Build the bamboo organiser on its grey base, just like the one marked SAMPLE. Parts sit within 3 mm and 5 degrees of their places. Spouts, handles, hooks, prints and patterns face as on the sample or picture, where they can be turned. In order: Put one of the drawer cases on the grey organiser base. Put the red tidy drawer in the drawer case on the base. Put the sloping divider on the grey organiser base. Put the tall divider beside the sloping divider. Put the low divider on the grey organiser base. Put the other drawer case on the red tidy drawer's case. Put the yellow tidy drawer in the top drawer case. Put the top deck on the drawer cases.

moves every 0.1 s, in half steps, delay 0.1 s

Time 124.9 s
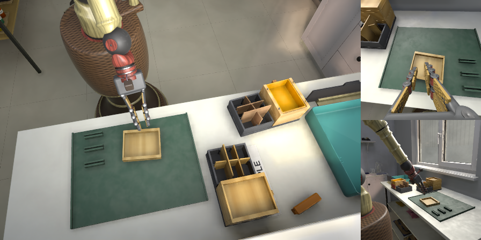C562 R455686342513583446402500478020e417553446

R424516475499528502500
R448516484499518502500
R472514490499510502500
R488508497
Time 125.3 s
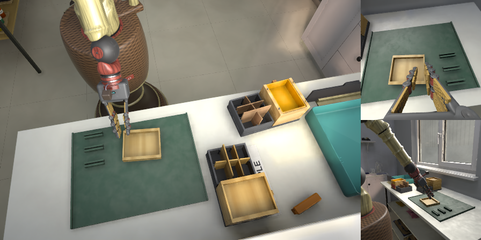C562 R444690339505583445400500491020e416557446

hold
hold
hold
hold
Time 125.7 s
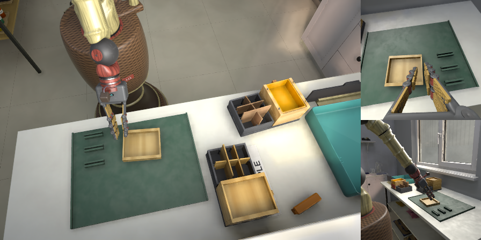C562 R443691338504583445400500492020e416558446

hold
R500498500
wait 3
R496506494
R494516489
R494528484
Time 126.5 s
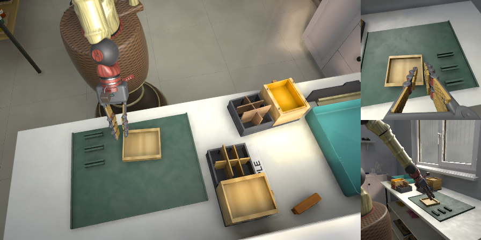C562 R443692337504583445400500492020e416559444

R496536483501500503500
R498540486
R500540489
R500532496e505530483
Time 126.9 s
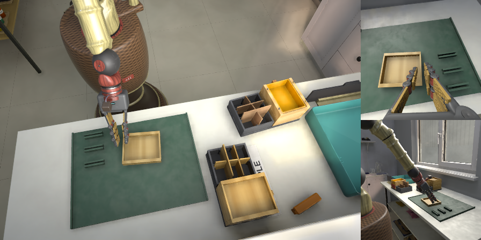C562 R443700334503584445400498492020e418566440

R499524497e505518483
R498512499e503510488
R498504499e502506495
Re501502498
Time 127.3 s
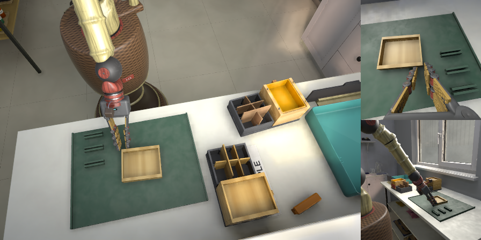C562 R443704333503584445400498492020e418568438

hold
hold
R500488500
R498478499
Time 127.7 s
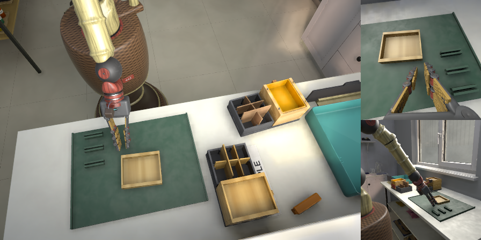C562 R443704333503583445400498492020e418568438

R500462491
R497452481500498500500
R499444458
R497446442499496497500
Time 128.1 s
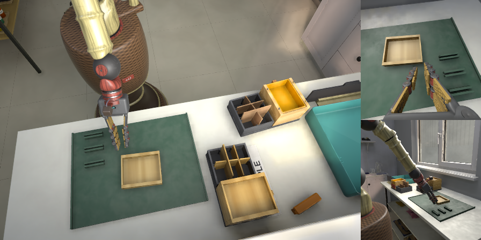C562 R443697330504583445400498491020e419560435

R498458436499496497500
R496472444498496499500
R497486462
R498496479500498500500
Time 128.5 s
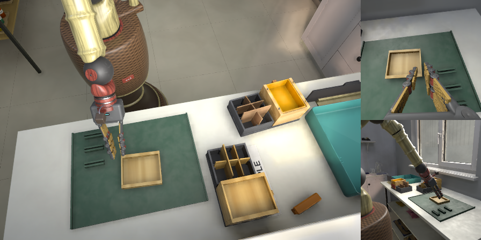C562 R443690318506583445401499488020e420554424

R501498494
hold
R500496500498500499500
R499498502
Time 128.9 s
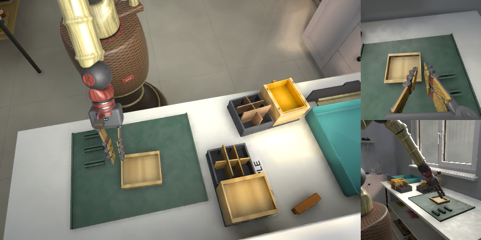C562 R443690316506583445401500488020e420554423

hold
hold
R500500496
R501508487
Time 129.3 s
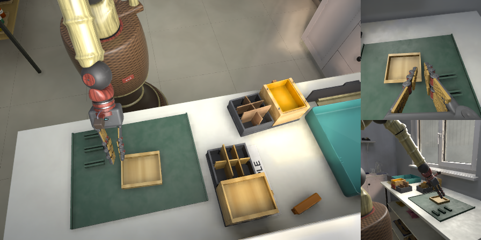C562 R443690316507583444401500488020e420555423

R503518477
R506526472502500501500
R504532476
R503534484
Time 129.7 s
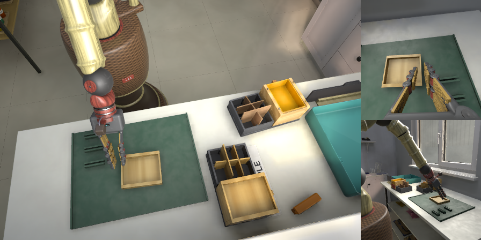C562 R444696311506584446401499488020e422559416

R500534491
R499530493
R501526494
R500520496
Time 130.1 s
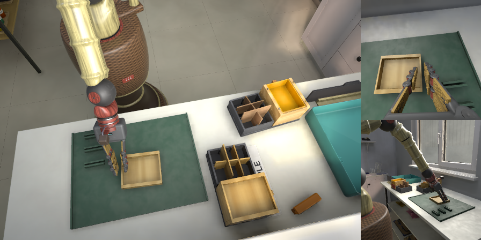C562 R444702309506584445401499488020e422565414

R500510500
hold
hold
hold
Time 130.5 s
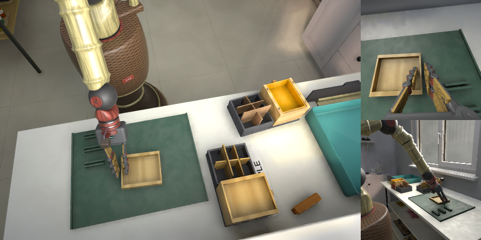C562 R444704308506583445401499488020e422567414

R499496502500498500480
hold
hold
hold
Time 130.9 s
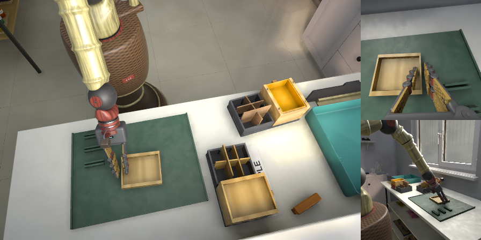C562 R444704308507584445401499487014e422567413

hold
hold
hold
hold
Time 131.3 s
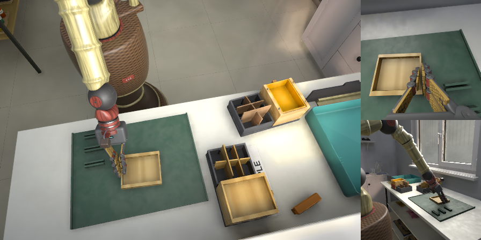C562 R444704308507584445401499487004e422567413

R499492502
R499482502
R499462502
R501442503
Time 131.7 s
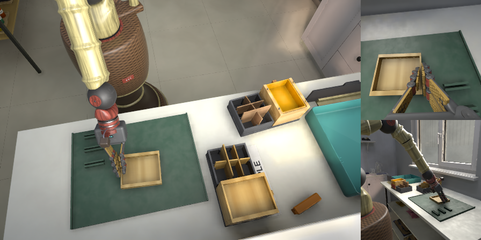C562 R444700308507583445401499487004e422564414

R501422503
R501412503
R505408504500498500500
R515408506500496500500
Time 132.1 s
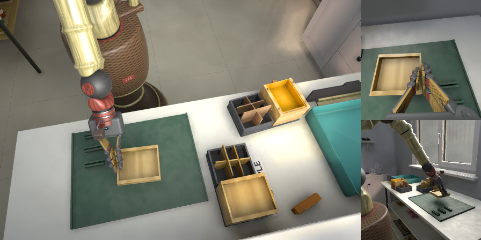C562 R445685308507583445401499486004e422549415

R541424516498488499500
R575448524498476499500
R601476533498468499500
R614486535499464497500
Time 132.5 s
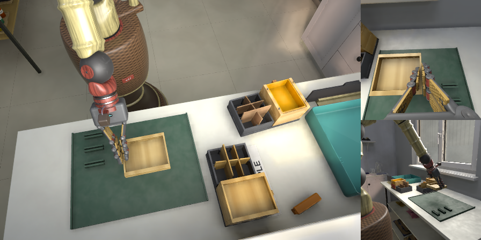C562 R457674312514583445404499473004e425538417

R615494537499462497500
R615494537499462497500
R614498539501462498500
R614496539501462498500
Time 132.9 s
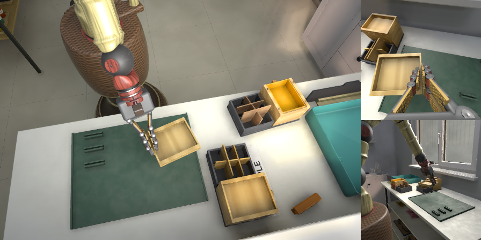C562 R480672319528582450413499450004e432535415

R613498541503462499500
R614494539503462499500
R612494538503462499500
R612492538501462498500
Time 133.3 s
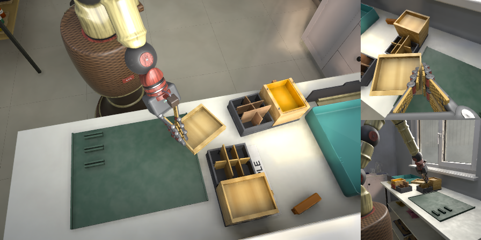C562 R506672327540583461431499427004e439536414

R612492538501462498500
R613490536501464498500
R612492534500464500500
R611492536500462500500
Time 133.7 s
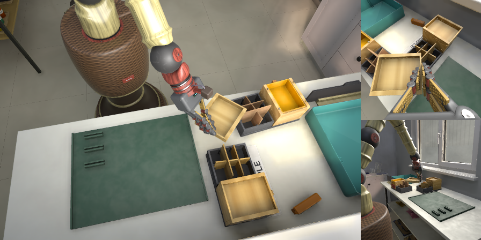C562 R526671334548583471448499414004e447539413

R611492536501462498500
R611490536501462498500
R611490536501462498500
R611490536501462498500
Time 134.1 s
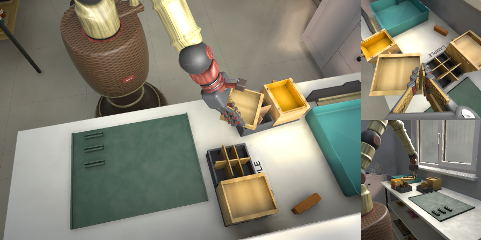C562 R551671342553583486476499403004e456544411

R612490538501464498500
R611490536501464498500
R611490536501464498500
R611490536501462498500
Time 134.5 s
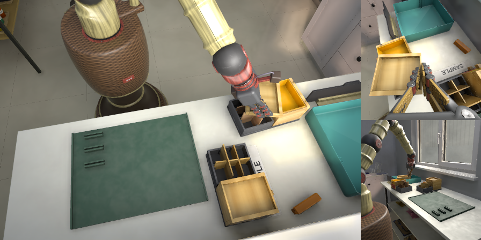C562 R574670349555584500500500400004e467553409

R608492537499462497500
R607496536499464497500
R593506532499468497500
R575520524501476498500
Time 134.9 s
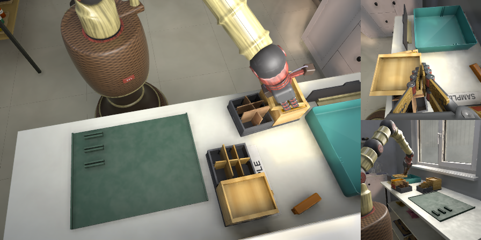C562 R593670355553584511522499402004e480565406

R547528516501484498500
R523526508501492498500
R505516502
hold
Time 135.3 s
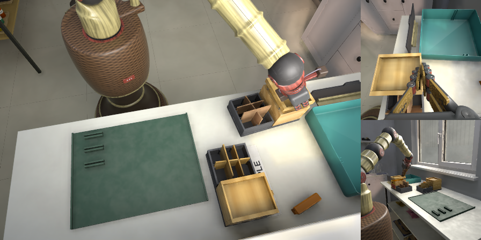C562 R600676357553583516529500404004e485573404

hold
hold
hold
R499500502500498500500
R499500502
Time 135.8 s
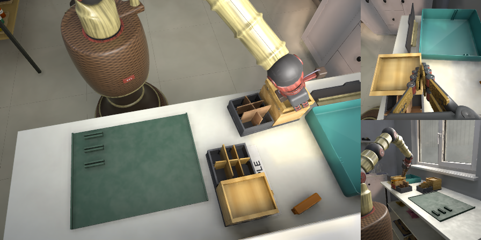C562 R600676357553583516529500404004e486573404

R500504500502498501500
R498504499
R496504498
R497502501
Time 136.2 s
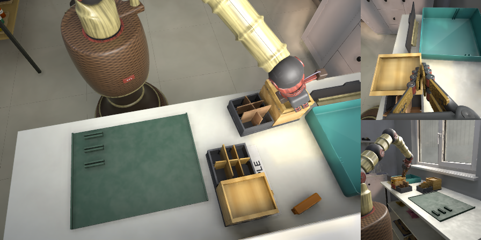C562 R600678357552584517530500405004e486575403

R497504503
R497506503
R497506501
R497506501
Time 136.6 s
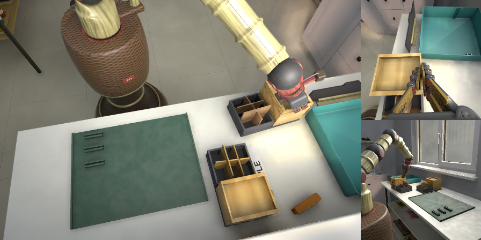C562 R600679357552583517530500405004e487576403

hold
hold
hold
R497496501
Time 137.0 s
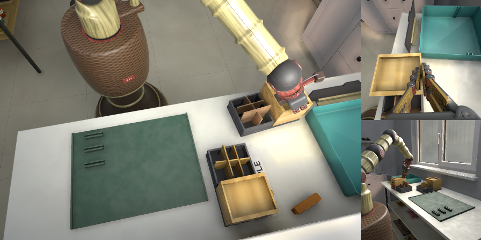C562 R600680357552584517530500405004e487576403

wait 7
R497496501500500500512
hold
hold
hold
hold
hold
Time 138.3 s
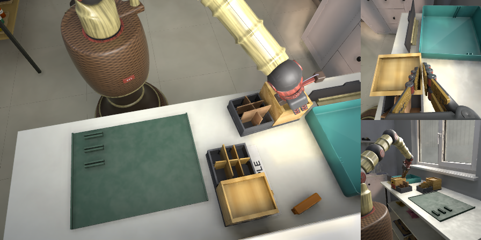C562 R600680357552584517530501405017e487576403

hold
R495488502
R491476500
R486456498
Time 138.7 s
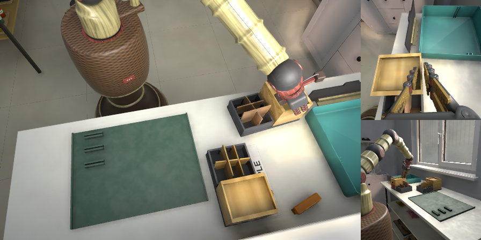C562 R600679357552584517530501405018e486575403

R480442496
R471432492
R459428489500500500540
R447426486500500500540
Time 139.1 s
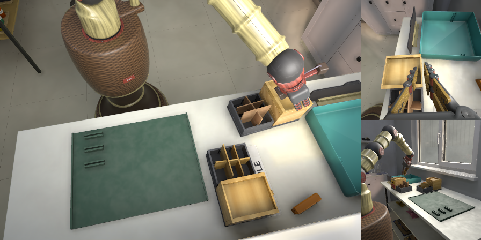C562 R595667355552584517530500405018e481567405

R443426486500500500540
R446436485500498500540
R455446487500498500540
R468464493502500501540
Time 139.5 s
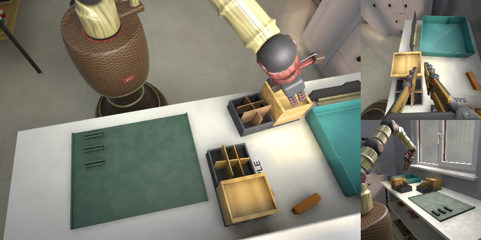C562 R584653352553583517530500405030e473559406

R480476496
R489488500
R494492499
hold
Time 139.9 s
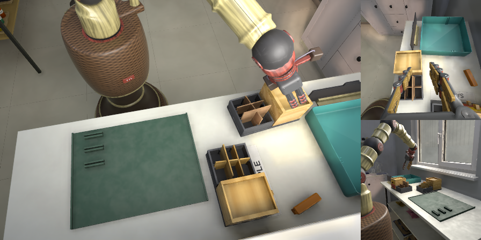C562 R582652351552583517530501405060e471557406

hold
R497496501
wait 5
R495494502
hold
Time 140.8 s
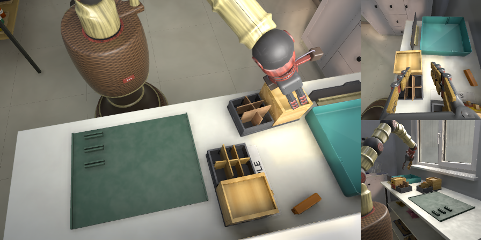C562 R582652351552584517530501405060e471557406

hold
hold
hold
hold
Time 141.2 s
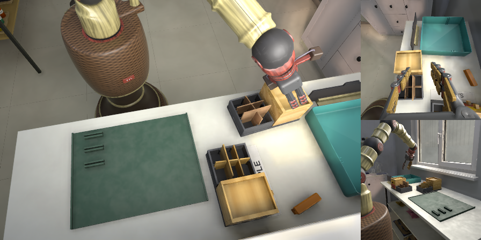C562 R582651351552583517530501405060e471557406

hold
hold
hold
hold
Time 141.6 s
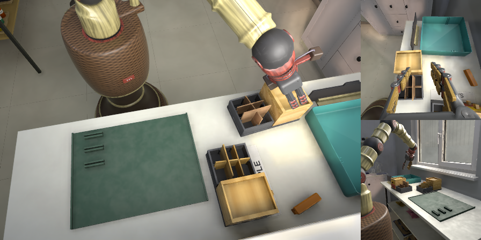C562 R582651351552583517530501405060e471557406

done
